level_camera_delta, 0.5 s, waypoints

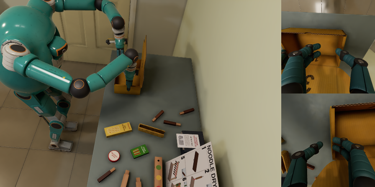R 31 1012 871, 1 100 1, 4 -1 100, 24, tips 0 -22 145, 12 19 146, -12 19 146. L -19 982 1072, 13 99 -9, 5 8 100, 38, tips 0 28 145, 12 -27 146, -12 -27 146. Base. Camera 1956, 8 77 63, 100 -10 0

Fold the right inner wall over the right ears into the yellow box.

R493491498498500501507t500501500i500506503m500507503 L483497513501495502523t500514500i500486500m500486500 B500500500
